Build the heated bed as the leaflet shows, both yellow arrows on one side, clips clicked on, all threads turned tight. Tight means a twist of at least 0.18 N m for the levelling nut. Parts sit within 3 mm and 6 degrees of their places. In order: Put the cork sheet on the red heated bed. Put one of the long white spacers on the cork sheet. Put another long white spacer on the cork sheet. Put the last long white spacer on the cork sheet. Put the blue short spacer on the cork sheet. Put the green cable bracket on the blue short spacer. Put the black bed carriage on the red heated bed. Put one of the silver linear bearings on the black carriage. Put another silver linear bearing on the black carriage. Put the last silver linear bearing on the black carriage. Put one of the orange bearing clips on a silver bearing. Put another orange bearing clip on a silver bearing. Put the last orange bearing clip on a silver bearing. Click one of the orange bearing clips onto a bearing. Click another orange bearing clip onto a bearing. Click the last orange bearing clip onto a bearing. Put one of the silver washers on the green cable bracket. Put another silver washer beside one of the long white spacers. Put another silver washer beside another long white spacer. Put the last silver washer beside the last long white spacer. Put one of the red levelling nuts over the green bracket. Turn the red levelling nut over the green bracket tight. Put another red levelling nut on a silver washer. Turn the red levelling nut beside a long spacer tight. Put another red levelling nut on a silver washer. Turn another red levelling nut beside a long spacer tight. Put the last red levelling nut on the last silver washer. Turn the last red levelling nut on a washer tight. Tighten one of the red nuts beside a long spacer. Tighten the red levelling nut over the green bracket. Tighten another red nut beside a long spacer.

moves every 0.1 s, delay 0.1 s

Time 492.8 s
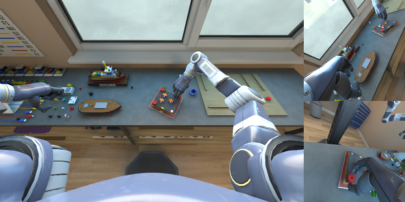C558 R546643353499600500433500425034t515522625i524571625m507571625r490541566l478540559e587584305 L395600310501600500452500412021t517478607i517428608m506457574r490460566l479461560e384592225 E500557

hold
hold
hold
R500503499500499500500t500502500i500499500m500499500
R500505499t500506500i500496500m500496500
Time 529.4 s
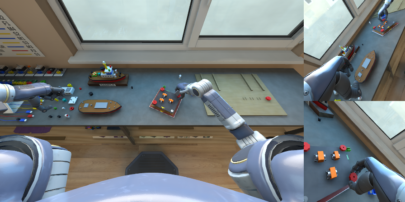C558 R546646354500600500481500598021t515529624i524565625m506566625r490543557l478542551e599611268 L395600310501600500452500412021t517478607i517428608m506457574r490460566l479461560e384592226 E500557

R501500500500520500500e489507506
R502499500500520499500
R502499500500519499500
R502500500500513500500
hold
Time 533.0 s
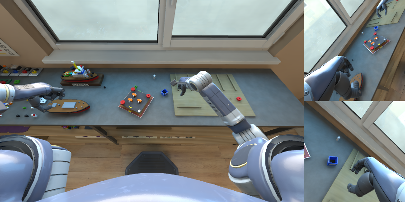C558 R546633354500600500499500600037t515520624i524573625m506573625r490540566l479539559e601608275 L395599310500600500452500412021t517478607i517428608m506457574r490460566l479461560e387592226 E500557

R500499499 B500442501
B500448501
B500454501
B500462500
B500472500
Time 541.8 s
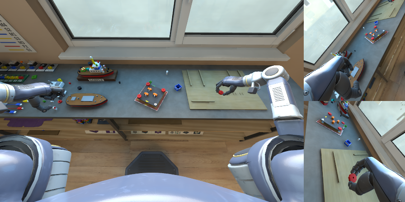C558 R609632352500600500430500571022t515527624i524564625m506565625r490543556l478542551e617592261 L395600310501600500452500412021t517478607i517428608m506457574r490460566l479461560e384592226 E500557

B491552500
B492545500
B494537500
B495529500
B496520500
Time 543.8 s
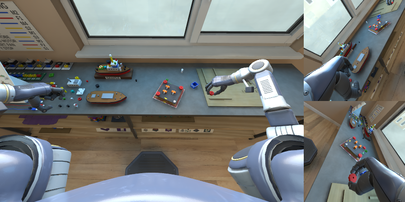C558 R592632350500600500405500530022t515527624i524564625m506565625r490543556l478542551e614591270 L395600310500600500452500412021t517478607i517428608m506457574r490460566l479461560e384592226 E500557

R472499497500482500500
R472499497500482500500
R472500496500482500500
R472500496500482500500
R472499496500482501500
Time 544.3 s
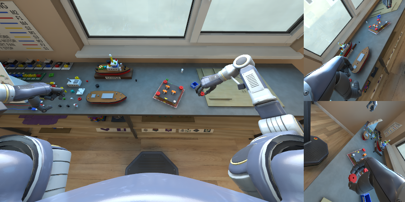C558 R575632348500600501400500493022t514527624i524564625m506565625r490543556l478542551e610590279 L395600310500600500452500412021t517478607i517428608m506457574r490460566l479461560e384592226 E500557

R472499496500483501500
R473499497500483500500e490494519
R472499497500482500500e489493520
R472500496500482500500e488494520
R472500496500482500500
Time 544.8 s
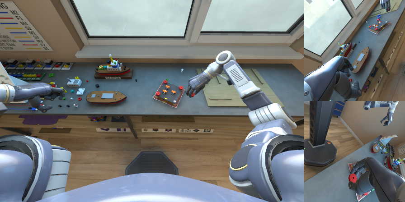C558 R561632347500600500407500463022t514527624i524564625m506565625r490543556l478542551e606588287 L395600310500600500452500412021t517478607i517428608m506457574r490460566l479461560e384592226 E500557

R473499496500482500500
R473499496500482500500
R473500496500482500500
R474500497500482500500
R476501497500483500500
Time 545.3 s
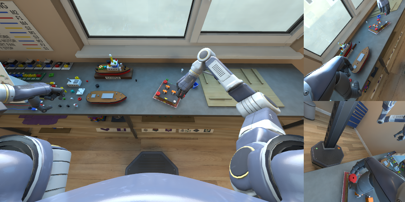C558 R545632345500600500428500431022t514527624i524564625m506565625r490543556l478542551e595586299 L395600310500600500452500412021t517478607i517428608m506457574r490460566l479461560e384592226 E500557

R480504497500483500500
R485507497500483500500t501512497
R491511498500489500500e487498509
R496512499500495500500e493499504
R499508499
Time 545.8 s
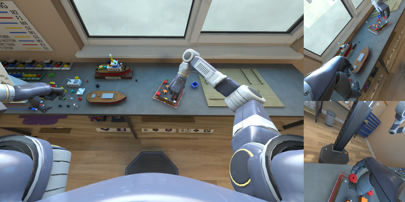C558 R537637345500600500446500416022t515527624i524564625m506565625r490543556l478542551e587585305 L395600310501600500452500412021t517478607i517428608m506457574r490460566l479461560e384592226 E500557

hold
hold
R501499499
hold
hold
R502499499
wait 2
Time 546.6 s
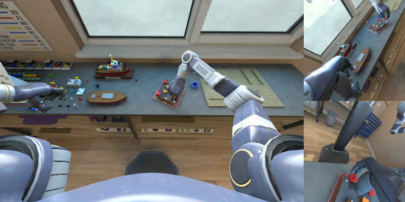C558 R537638345500600500446500416022t515527624i524564625m506565625r490543556l478542551e587585305 L395600310501600500452500412021t517478607i517428608m506457574r490460566l479461560e384592226 E500557

R501500499
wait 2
R502504499
R502509499
R502511499
R502509499
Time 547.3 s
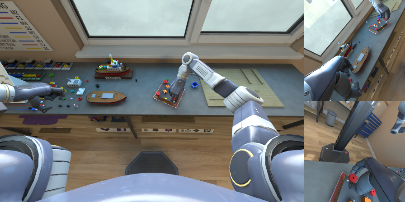C558 R538640345500600500446500416022t515527624i524564625m506565625r490543556l478542551e587586304 L395600310501600500452500412021t517478607i517428608m506457574r490460566l479461560e384592226 E500557

R502506499
R501504499500500501500
R501503499
R500503499
R500503499
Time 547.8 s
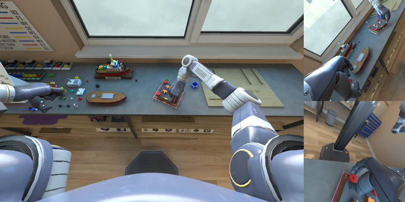C558 R538643345499600500446499416022t515527624i524564625m506565625r490543556l478542551e586587304 L395600310501600500452500412021t517478607i517428608m506457574r490460566l479461560e384592226 E500557

R501503499
hold
R501500499
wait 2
R501500499t501506499i499497499m500497499
Rt500499500i500499500m500499500
Rt500498500i500502500m500501500
Rt500497500i500503500m500503500
Rt500497500i500504500m500504500
Rt500496500i500506500m500505500r500499502l500499501
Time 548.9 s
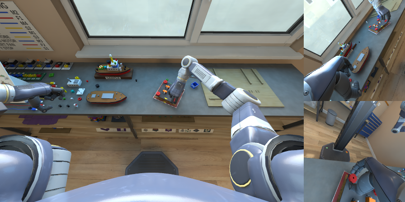C558 R538645345500600500446500416028t515524625i524566625m506567625r490543556l478542551e586588304 L395600310501600500452500412021t517478607i517428608m506457574r490460566l479461560e384592226 E500557

Rt500498500r500500504l501498505
Rr500497505l500499503
Rt500501500m501501500r500498506l501498505
Rl500499504
R501499499500499500500r500500504
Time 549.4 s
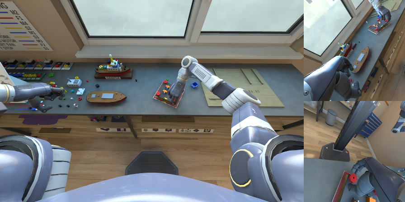C558 R538645345499600500446500416035t514522625i524571625m506571626r490541561l478540555e586588304 L395600310501600500452500412021t517478607i517428608m506457574r490460566l479461560e384592226 E500557

R501497500501497500500
R500497500501497500500t500506500i500495500m500494500r500500502l501500502
R500498499500499500500
R501499499500501500500i500495500
R501500499500502500500t501504499m500498499l500500499
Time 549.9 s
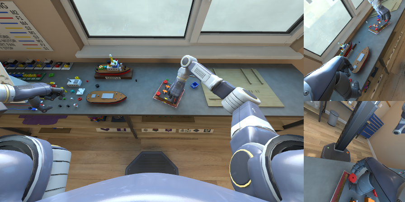C558 R538644345500600500448500414026t515526625i524567625m507567626r490540566l479539560e586587304 L395600310501600500452500412021t517478607i517428608m506457574r490460566l479461560e384592226 E500557

R501500499500515500500t501508498i499497499m500497498r500500497l500500497
R501500499500536500500e523513478
R502500499500550500500t501509498i499496499m500495499r500500497l501500497
R501499499500555500500t501508498r500500497l501500498
R501499499500556500500l501500498e525526453
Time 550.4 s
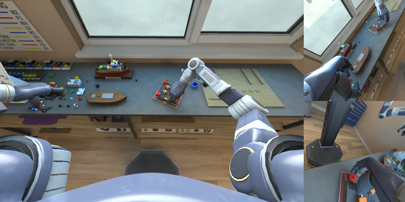C558 R538644345500600500410500456023t514528624i524567625m507567625r490540563l479539556e597596290 L395600310501600500452500412021t517478607i517428608m506457574r490460566l479461560e384592226 E500557

R501500499500555501500t502509498i499495499m499494498r500500497l500500498
R501500499500555500500t501507499r500500497l500500498
R501500499500556500500t501508498l500500498e504522458
R501500499500555500500t501509498i499494499m500494498r500501497l500501498
R501500500500553500500t501510497i499494498l500501498
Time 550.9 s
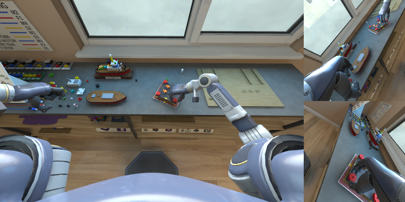C558 R538644345500600500417500555023t515529624i524567625m506567625r491540559l479540553e602609267 L395600310501600500452500412021t517478607i517428608m506457574r490460566l479461560e384592226 E500557

R501500500500553500500t500509498
R501499500500555500500t500508498r499501499l500501499
R502499500500556500500t500510498
R502499500500556499500r499501499l500501499
R503499500500556499500t501511497r500502499e468506527
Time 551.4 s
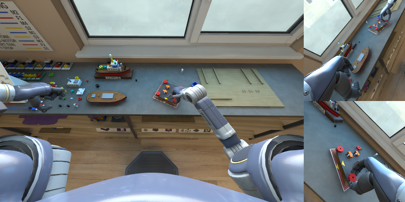C558 R538644345499600499503501600023t515528624i524566625m506566625r490542557l478541551e584622264 L395600310501600500452500412021t517478607i517428608m506457574r490460566l479461560e384592226 E500557

R503499500501556499500
R503499500501546499500t500506499i500497500m500497499r500501500
R502498500501525499500t500501500i500499500m500501500r500499500
R503497500500508500500t500499500i500502500m500502500
R503495499t500498500i500503500m500503500r500499500
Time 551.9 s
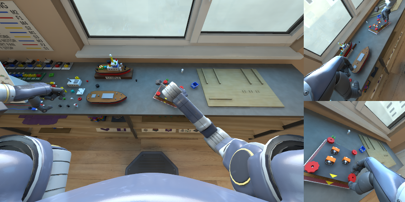C558 R538644345500600501570500572024t515527625i524566625m506566625r490543556l478542551e574622275 L395600310501600500452500412021t517478607i517428608m506457574r490460566l479461560e384592226 E500557

R502496499500488500500t500498499i500505500m500505500e510499496
R500498500500466500500t500498500i500503500e521502479
R500500499500450500500t500497500r500499502l500499501
R500499498500445500500t500498500r500499504l500499503e528500466
R500499498500444500500i500501500l501498506
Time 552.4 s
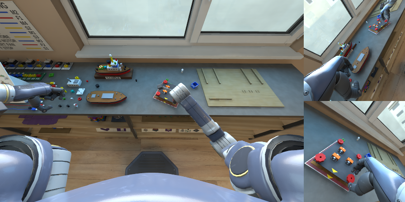C558 R539643345500600500524500597033t515523625i524570625m506571625r490541557l478541551e584622265 L395600310501600500452500412021t517478607i517428608m506457574r490460566l479461560e384592226 E500557

R500499499500444501500r500499506e537482490
R500500499500444501500l500499502
R501500499500444501500r500500504l500500502
R501500499500444501500r500500502
R501499500500444501500r500500502l501499502
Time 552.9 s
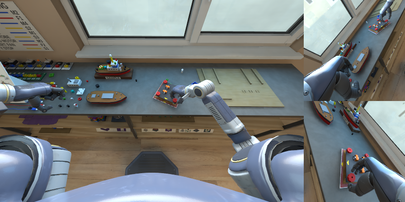C558 R538643345501600499436502577034t515522624i524571625m506572625r490540564l478539556e599612265 L395600310501600500452500412021t517478607i517428608m506457574r490460566l479461560e384592226 E500557

R500498500500444502500l500500502
R500498500500445502500l500500502
R500498500501445501500
R499499499501444501500e480473548
R499499499500444500500
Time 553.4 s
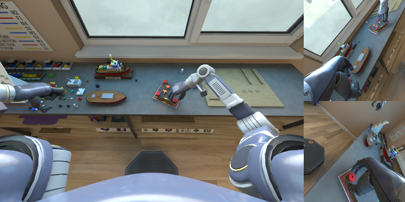C558 R539643345500600500401500483034t515522624i524571625m506572625r490540566l478539560e599598286 L395600310500600500452500412021t517478607i517428608m506457574r490460566l479461560e384592226 E500557

R500499500500445500500
R500499500500456500500
R501499499500477500500
hold
hold
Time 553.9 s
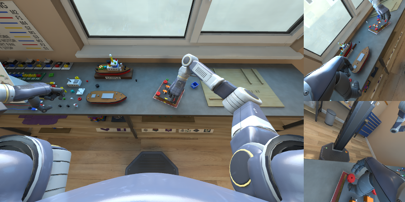C558 R539642345500600500446500416034t515522624i524571625m506572625r490540566l478539560e587587304 L395600310501600500452500412021t517478607i517428608m506457574r490460566l479461560e384592225 E500557

hold
hold
hold
R500501499
hold
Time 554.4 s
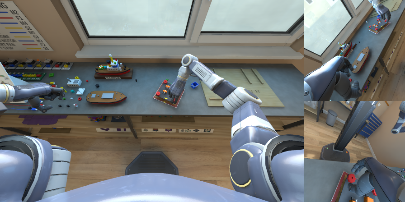C558 R539642345500600500446500416034t515522624i524571625m506572625r490540566l478539560e586587304 L395600310501600500452500412021t517478607i517428608m506457574r490460566l479461560e384592226 E500557

hold
hold
R500502499501499500500t500505500i500496500m500495500e500497502
R500504499501498500500
R501503499500499500500t500505500i500496500m500495500
R501501499500505500500i500499500m500499500
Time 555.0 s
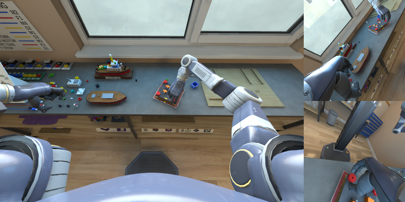C558 R538644345500600501448500415027t515526624i524568625m506568625r490540566l478539560e586586305 L395600310501600500452500412021t517478607i517428608m506457574r490460566l479461560e384592226 E500557

R501500499500525500500t501506499i500498500m500498499r500500499l501500498
R501500499500545500500r500500497e528519470
R501500499500553501500t501504499l501500497
R501499498500555501500t501505499i499498499m500498499r500500497
R501499499500556500500t502506499i499497499m500497499r500500497l500500498e522525452
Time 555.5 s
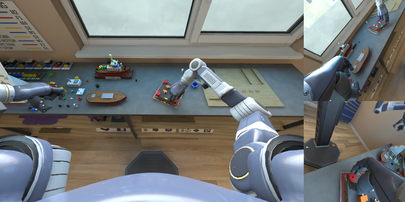C558 R538644345500600500410500456024t514528624i524567625m506567625r490540563l479539558e596594293 L395600310501600500452500412021t517478607i517428608m506457574r490460566l479461560e384592226 E500557

R501499499500555500500t502507498m500496499r500500497l500500498
R501500499501554500500t502507498i499496499r500500497l500500498
R500500499500554500500t502508498i499495499m500495499r500500497l501501498e501522462
R500499499500553501500l500501498
R500499499500552501500t501509498i499494499m500494499r500501498l500501498
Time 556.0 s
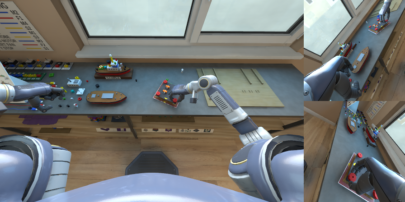C558 R538644345501600500416501554023t515528624i524567625m506567625r491540559l479540554e602607269 L395600310501600500452500412021t517478607i517428608m506457574r490460566l479461560e384592226 E500557

R500499500500554500500l500501498
R500499500500555500500
R501499500500556500500t502511498r499501499l500501499
R501499500500556499500e464512521
R501500499499556499500t502510498i500497499m500497498r499501499
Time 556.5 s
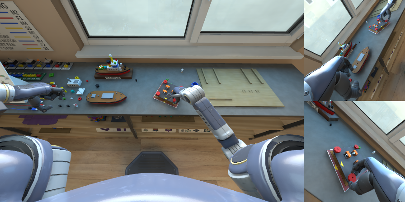C558 R538644345499600500501500600023t514527624i523566625m507565625r490541557l479541552e586621263 L395600310500600500452500412021t517478607i517428608m506457574r490460566l479461560e384592226 E500557

R501500499499555499500t502507498m500498499e471496540
R501499499500538499500t501503500i500499500m500499500
R501498500500517499500t500499500i499500500m500500501
R502496499t500498500i499502500m500501500
R502495499499498499500t501498500i500503500m500503500
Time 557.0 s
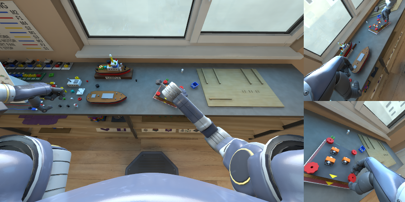C558 R538644345499600501571500571026t514525625i523566625m507566626r490542556l478542551e574621276 L395600310501600500452500412021t517478607i517428608m506457574r490460566l479461560e384592226 E500557

R501497499499479499500t500497500i500505500m500505500
R500500499499458500500t500497500i500503500m500505500r500500502l500499501e523504471
R501500498500447500500t500498500i500502500r500499504l501498503
R501499498501445500500l501497504e531496471
R500500499500444500500r500499506l501499505
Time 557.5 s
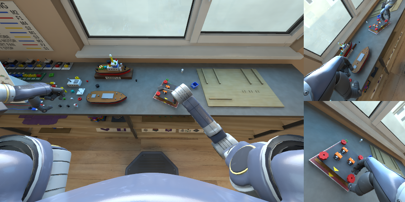C558 R538643345500600500526500597034t514522625i523571625m507571626r490541558l478541553e582622267 L395600310501600500452500412021t517478607i517428608m506457574r490460566l479461560e384592226 E500557

R501500499500444500500t501500500
R501500499500444501500r500500504l500500503
R501500499500445501500
R502500500500445501500r500500502l500500502
R501499500500444501500
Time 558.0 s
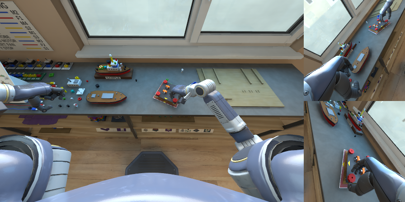C558 R538643345501600500430501571034t515522625i523571625m507572626r490540565l479539558e600610266 L395600310501600500452500412021t517478607i517428608m506457574r490460566l479461560e384592226 E500557

R500498500500444501500
R500498500500444501500
R500499500500444500500e483472549
R500499500500445500500
R500499499500445500500
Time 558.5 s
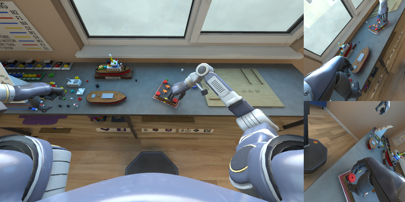C558 R538643345500600500403500474034t515522625i523571625m507572626r490540566l478539560e599596288 L395600310500600500452500412021t517478607i517428608m506457574r490460566l479461560e384592226 E500557

R500499499500446500500t500504499i500498500m500496499e467475539
R500501499501463500500t500506499i500496500m500494499
R500504499501484500500t500506500i500496500m500494500
Rt500500501i501500500m499500500
R502502499500502500500t500503499i500499499m500499499r500500499l500500499
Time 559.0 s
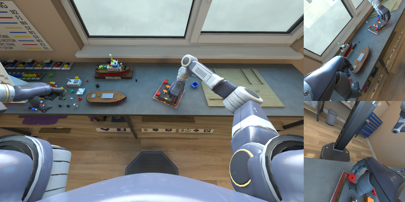C558 R538644345500600501448501415026t515526624i523567625m507567625r490540566l478539560e587586304 L395600310501600500452500412021t517478607i517428608m506457574r490460566l479461560e384592225 E500557

R501501499500521500500t501509497i500497499m500497498r500500497l501500497
R501500499500542500500t501511497i499496499m500496498e527517473
R501500499500553501500t501509498r500500497
R501499498500555501500i499496499m500496499r500500497l501500498
R501499499500556501500t502508498l501500498e524524453
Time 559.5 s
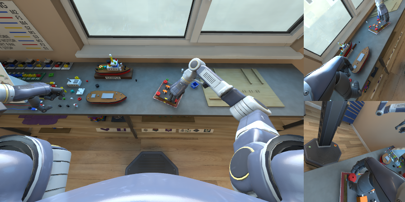C558 R538644345500600500408500461023t514528624i523567625m506567624r490540563l479539557e598596289 L395599310501600500452500412021t517478607i517428608m506457574r490460566l479461560e384592226 E500557

R500499499500556500500i500495499m500495499r500500497l500500498
R500500499500555500500r500500497l500500498
R501500499500553500500
R501500499500552500500t502509498r500501497l500501498
R500500499500553500500
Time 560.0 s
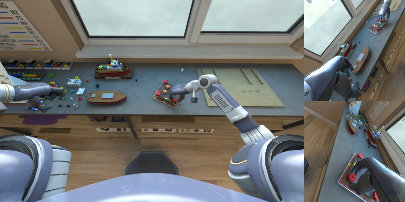C558 R538644345501600500414501551023t515528624i524566625m507566625r490540559l479539554e603606270 L395599310501600500452500412021t517478607i517428608m506457574r490460566l479461560e384592226 E500557

R500499499501554500500
R500499500501555500500r500501499l500501499
R501499500500556500500
R501499500500556500500e464514518
R501500500500556500500r499501499l500501499
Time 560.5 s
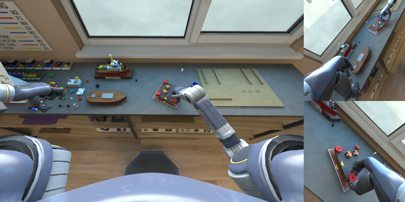C558 R538644345499600500497500600023t515528624i524566625m506566625r490541557l478541552e588620263 L395599310500600500452500412021t517478607i517428608m506457574r490460566l479461560e384592226 E500557

R501500500499556499500e469498539
R501499500499542499500t501505499i499498500m500498500r500501500
R501498500500521499500t500501500i500501500m500501500r501499501l500499501
R502497499t500499500i500502500m500502500
R502495499499499499500t501498500i500504500m500503500
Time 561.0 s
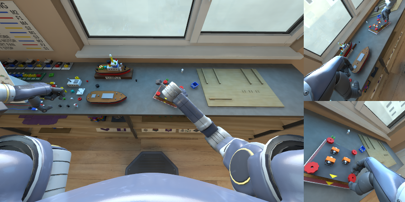C558 R538644345499600501570500571024t514526624i524566625m506566625r490542556l478542551e575621276 L395600310501600500452500412021t517478607i517428608m506457574r490460566l479461560e384592226 E500557

R501496499499483499500t501498500i500503500m500503500
R500499499499462500500i500501500e522503475
R501500499500449500500t500498500i500501500m500502500r500499502l501499503
R501500499500445500500i500501500m500502500r499499506e532497469
R501500498500444500500i500502500
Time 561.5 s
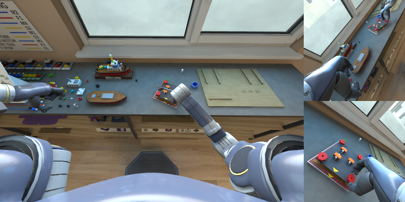C558 R538643345500600500530500595030t515524624i524569625m507569625r491541557l478541552e582622268 L395600310501600500452500412021t517478607i517428608m506457574r490460566l479461560e384592226 E500557

R501500499500444500500l501498503e539479492
R501500499500445500500r500500502l501498503
R501500499500446501500r500500502
R501500499500447501500r500500502l500500502
R501499500500448501500r500500502
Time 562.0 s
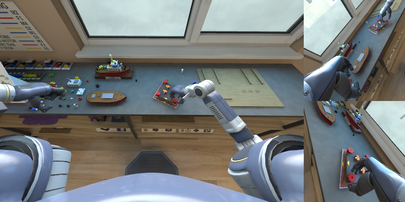C558 R538643345501600500433501574033t515523624i524571625m507571625r490540564l479538557e601610266 L395600310501600500452500412021t517478607i517428608m506457574r490460566l479461560e384592226 E500557

R501498500500447501500
R500498500500445501500l500501501
R500499500500444500500
R499499500500444500500e478473549
R499499500500445500500
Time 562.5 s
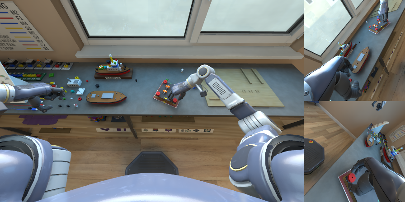C558 R538643345500600500404500472033t515523624i524571625m507571625r490540566l479539559e597594292 L395600310500600500452500412021t517478607i517428608m506457574r490460566l479461560e384592226 E500557

R500499499500445500500
R500499499500455500500e471480530
R501499499500477500500
hold
hold
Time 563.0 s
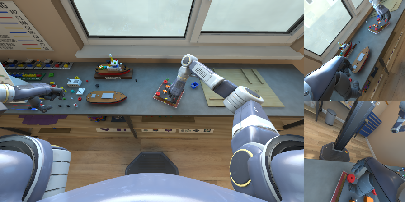C558 R538643345500600500446500416033t515523624i524571625m507571625r490540566l479539559e587586304 L395600310501600500452500412021t517478607i517428608m506457574r490460566l479461560e384592225 E500557

hold
hold
R500502499500499500500t500503500i500498500m500498500
R500505499t500505500i500497500m500496500
hold
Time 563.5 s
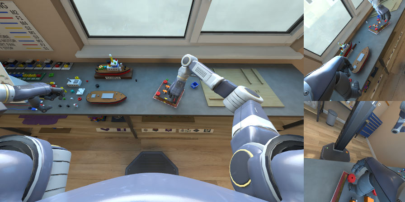C558 R538643345500600500447500415032t515523624i524571625m507571625r490540566l479539559e586586305 L395600310501600500452500412021t517478607i517428608m506457574r490460566l479461560e384592226 E500557

R501501499501505500500i500497500m500496500
R501500499501524500500t500499500i500499500m500500501
R501500499500544501500t501504499m500499500e529518470
R501499499500554501500t501509498i499498500m500497499r500500498l500500498
R501499499500555501500t501511497i499497499m500495498r500500497l501500497
